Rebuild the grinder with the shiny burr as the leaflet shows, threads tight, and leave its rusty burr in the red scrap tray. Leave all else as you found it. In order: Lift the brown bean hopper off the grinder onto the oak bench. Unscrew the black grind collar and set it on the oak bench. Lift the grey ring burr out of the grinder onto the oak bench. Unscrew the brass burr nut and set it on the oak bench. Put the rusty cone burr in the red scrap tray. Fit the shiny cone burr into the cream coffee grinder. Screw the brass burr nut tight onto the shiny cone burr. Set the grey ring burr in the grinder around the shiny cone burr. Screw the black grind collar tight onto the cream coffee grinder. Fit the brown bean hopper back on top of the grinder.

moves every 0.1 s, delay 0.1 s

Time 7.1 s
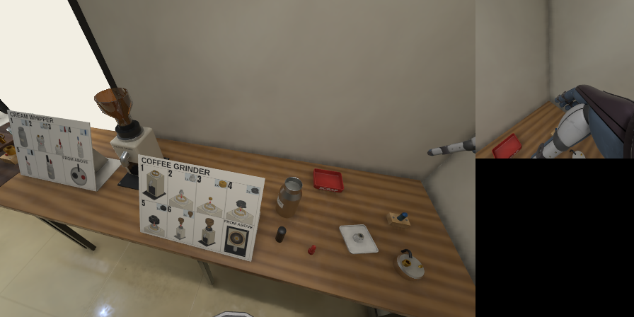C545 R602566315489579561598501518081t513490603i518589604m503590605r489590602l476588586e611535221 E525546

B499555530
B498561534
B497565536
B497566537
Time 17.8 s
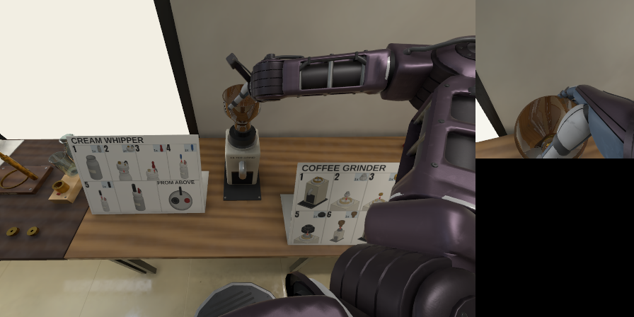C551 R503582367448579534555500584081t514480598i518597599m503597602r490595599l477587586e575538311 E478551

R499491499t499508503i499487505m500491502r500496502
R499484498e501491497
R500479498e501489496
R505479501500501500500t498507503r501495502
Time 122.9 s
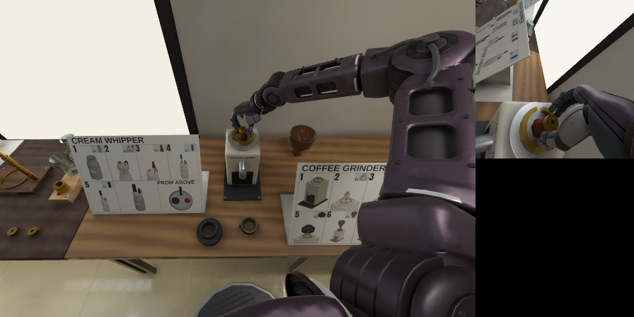C551 R504613367501600500432501573032t513517604i520562605m505562605r492534555l482533549e568539316 E478551

R499498501501545500500
R500498501501551500500
R498499500501556500500
R498500499501558500500e458498515
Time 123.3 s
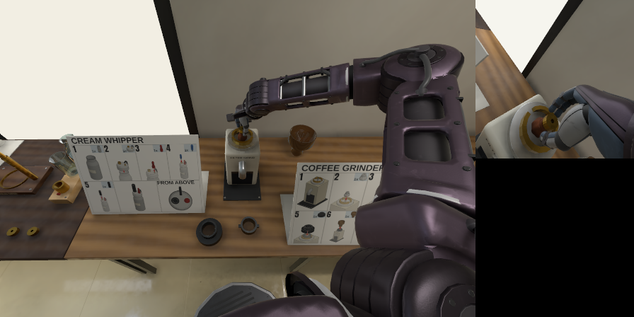C551 R503612367500600499489501599032t513517604i520562605m505562605r492534556l482533550e562543319 E478551

R498500499500559500500e448486513
R499500499500560500500e438476509
R500500499500561499500e433476504
R501499499500560499500e431480499
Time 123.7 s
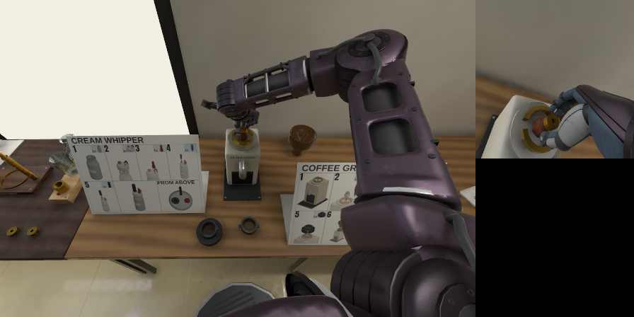C551 R503613367499600500564500577032t513517604i520562605m505562605r492534556l482533550e540537323 E478551

R500498499500555499500e436486494
R499496500500536500500
R498497500
hold
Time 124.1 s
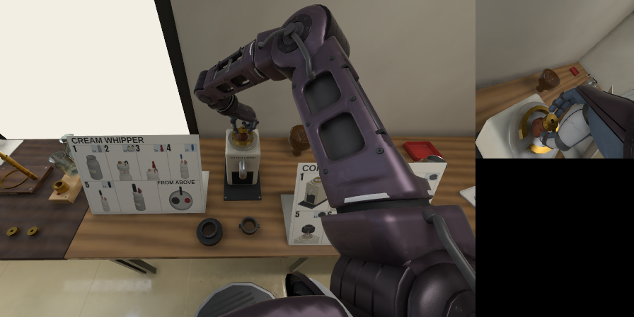C551 R504612367500600500596500527032t513517604i520562605m505562605r492534556l482533550e524533322 E478551

hold
Rt500501500m500498500
Rt500505500i500496500m500495500
Rm500495500
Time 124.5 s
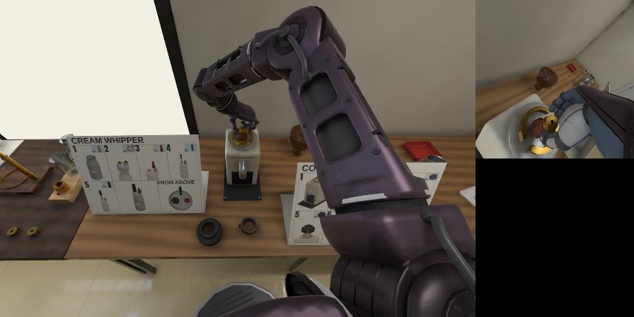C551 R504612368500600500597500525031t513517604i520562605m505561605r492534556l482533550e523534322 E478551

Rt500504500i500496500m500495500
Rt500504500i500496500m500495500
Ri500496500m500495500
Rt500504500i500496500m500494499
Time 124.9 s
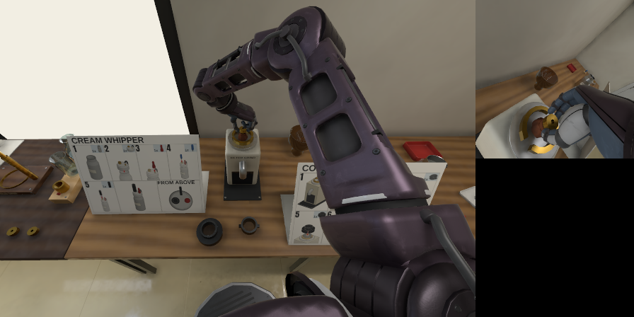C551 R504612368500600500597500525021t513522604i520557605m505555606r492534556l482533550e523534322 E478551

Rt500499500i500496500m500500499
Rt500501500i499500500m500498499
Rt501512497i499496499m500493498r500500499l500500499
Rt502521493i498492497m499489496r500500497l500500498
R499499498501487500500t502518494m499490496l501500498e504491498
R499499499501467500500i499491498m499490496l501501498
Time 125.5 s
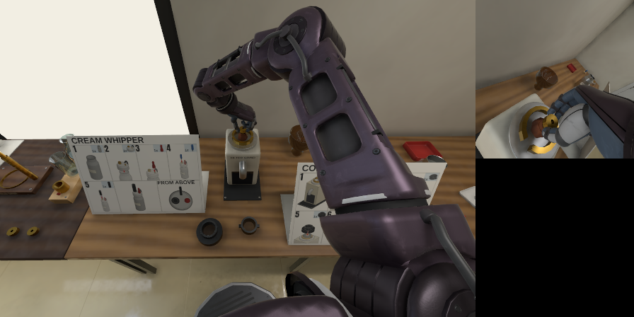C551 R504612368500600500596500526016t513525604i520554605m505553606r492534554l482533548e524533322 E478551

R500499499500451500500m500490496r500500498l501501498e533484498
R500499498499445500500t501518494i499490497m500489496r500500498l500500498e552498501
R499500498500444500500t500520493i498490496m500489495r500500498l500500498e565515502
R498499499500445501500t499522492i498489496m500488495r500500498l500500498e569527499
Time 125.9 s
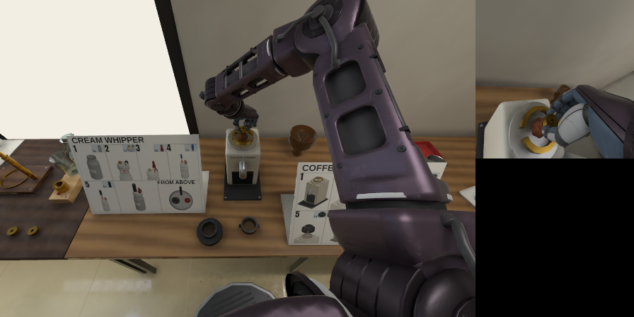C551 R504612368500600499560500580015t515525604i520553605m504552605r492534551l482533546e542531322 E478551

R498499499501446501500t499523491i498488496m501487494r500500498e567534494
R498499499501445501500r500500498l500501498e561536489
R499498499501445500500t500521492i498490497m500488495r500501498
R499499498500447500500t501524490i497490496m499487494
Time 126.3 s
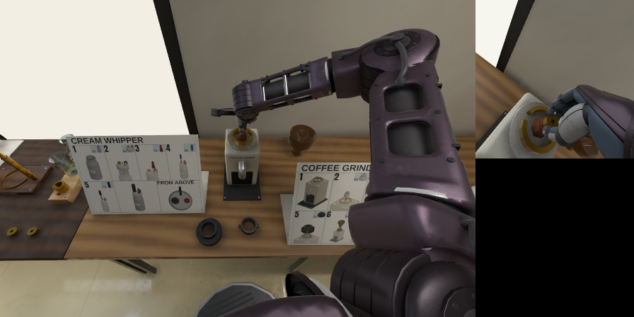C551 R503612368500600499498501600015t513525604i521552605m505553606r492534549l482534544e561541319 E478551

R499499498500451500500t500518494i498493498m500490496l500501499
R499499499500456500500t501520493i498491497m501488495r499501499
R499499499501461500500t501522491i498489496m501487494
R499499499501463500500t501523491m500486494
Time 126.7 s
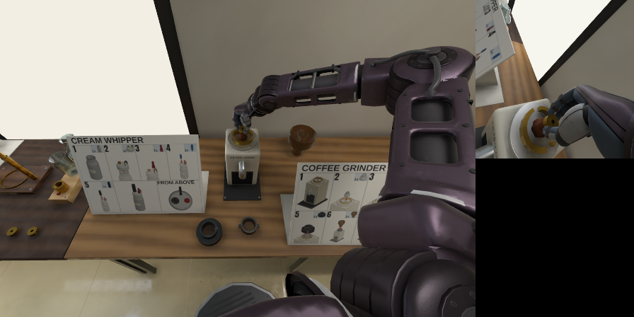C551 R503612367501600499431501572015t513525604i520553605m505553606r492535547l482535543e570543315 E478551

R499499499501462500500r500501499
R499499499500460500500
R499499499500455500500m499487494
R499499499500449500500
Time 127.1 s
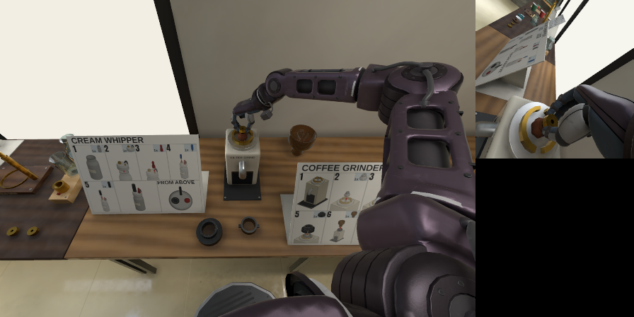C551 R503612368501600500406501535015t513525604i520553605m506552606r491536547l482535543e570550316 E478551

R499499499500447501500
R499499498500447500500e451511517
R499499498500458500500e454500513
R499499498500478500500
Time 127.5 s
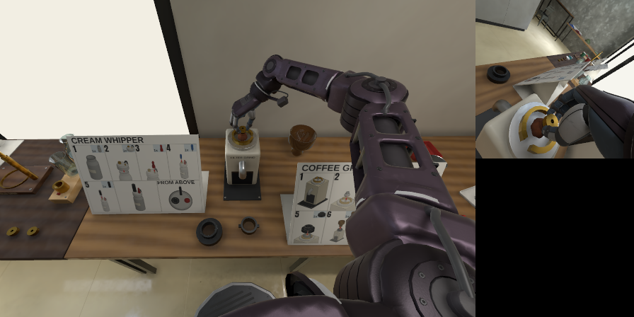C551 R503612368500600500409500459015t514525604i520553605m505552606r492536547l482535543e552557323 E478551

hold
R499499498
Rt498520492i498490496m500490495
Rt498513496i499494498m500493497
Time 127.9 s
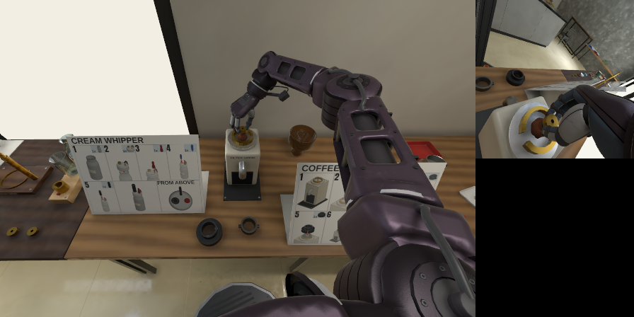C551 R503612368499600500414499449015t514525604i520553605m505552605r492536547l482535543e550557323 E478551

Rt499504499i500498499m500498499
R499499499500502499500t500499500i500501500m500501500
R499499499500509499500t500498500i500503500m500503500
R500499498501518500500t500496500i500505500m500505500
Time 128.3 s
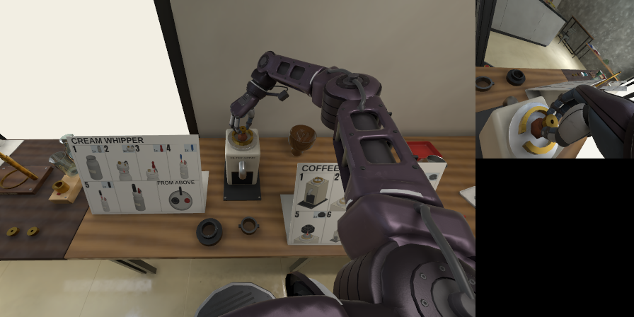C551 R503612368500600500413500450017t514523605i521554605m505552606r492536547l482535543e550557324 E478551

R500499498501534500500t499493500i499509500m500510500r500499503l500499503
R501499498500549500500i499506501m500507500
R500499499500554500500t499497500m501504500r500498506l500498505
R499498499501552501500r500499503l500499502e526472487
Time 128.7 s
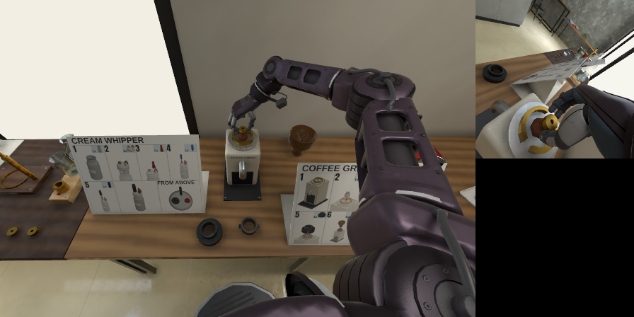C551 R504613368501600500400501501033t513516605i520562605m505561606r492535549l482534545e566553318 E478551

R498498498501545501500i500499500l500500501
R498499498500539501500t500501500r500500502l501500501
R499499498499534501500r500499502
R499499498499533501500r500499502e495482499
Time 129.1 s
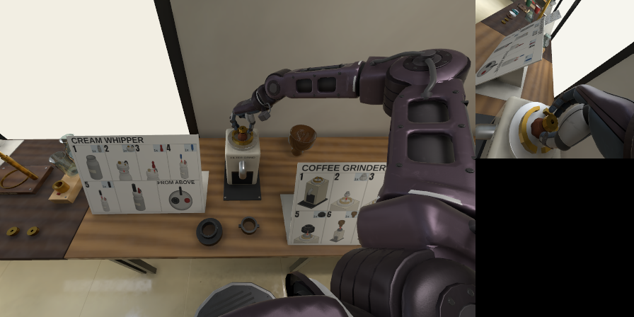C551 R503612368501600500414501552033t513516605i520562606m505562606r492534552l482533547e569542316 E478551

R499500498500535500500r500500502l500500501e501502500
R499500499500540500500l500500501e503517502
R500498501501544501500l500500501
R500498501501551501500l500500501
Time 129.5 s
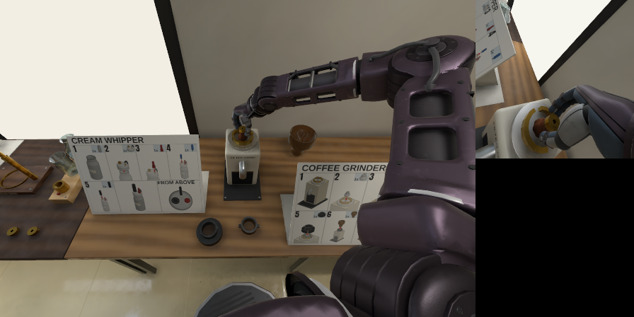C551 R503613367501600499455501589032t513517605i520561606m506562606r492534555l482533549e568542317 E478551

R498499501501556500500l500500501
R498500500500559500500e459499515
R498500499500560499500e446488514
R499500498500560499500e439477509
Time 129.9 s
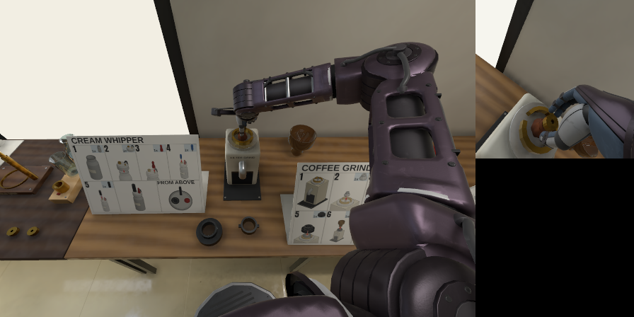C551 R503612368499600500529501596032t513517605i520561606m506562606r492534555l482533550e553542322 E478551

R500499499500560499500e433475504
R500499499500560499500e432481499
R500498499500555499500e436487495
R498497499500535500500e459494495
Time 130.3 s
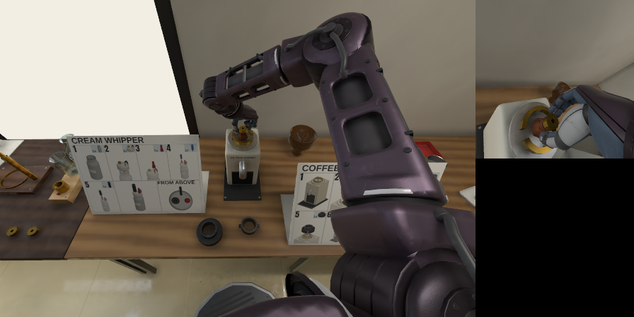C551 R504613367500600500585500553032t513517605i520561606m506562606r492534555l482533550e533535323 E478551

R498497500
hold
hold
Rt500502500i500498500m500498500
